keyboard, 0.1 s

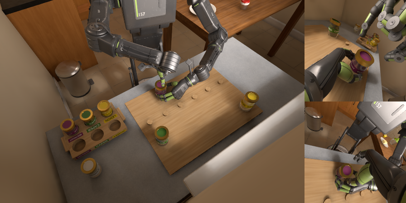R 18 647 569, 1 100 0, -12 0 99, 69, tips 15 5 124, 24 89 125, 6 88 126, -10 40 66, -21 39 60. L 22 757 569, -84 49 25, 29 1 96, 52, tips 16 -15 124, 24 -83 126, 7 -82 125, -10 -43 56, -22 -41 51. Base. Camera 1650, -3 83 55, 100 4 0

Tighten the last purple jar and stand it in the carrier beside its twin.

R> a1 f1 L> x15
